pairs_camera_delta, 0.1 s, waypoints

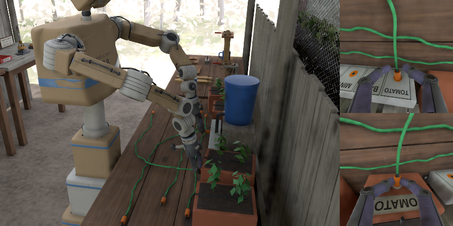R 121 231 1306, 29 85 44, 25 -52 82, 8, tips 0 -10 145, 0 14 146. L 166 86 1652, 30 93 21, 18 -27 95, 25, tips 0 22 146, 0 -20 146. Base. Camera 809, 0 -91 -41

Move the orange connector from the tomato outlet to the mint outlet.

R: position x=+0 y=+0 z=+0 rotation rx=-0.1 ry=+0.3 rz=+0.3 grip=-8 thumb thumb_x=+0 thumb_y=+33 thumb_z=-22 index index_x=+0 index_y=-46 index_z=-35 | L: position x=+13 y=+2 z=+0 rotation rx=+0.1 ry=-0.3 rz=+0.3 grip=+1 thumb thumb_x=+0 thumb_y=-1 thumb_z=+0 index index_x=+0 index_y=-2 index_z=+0 | base forward=+0 left=+0 turn_left=+0.0
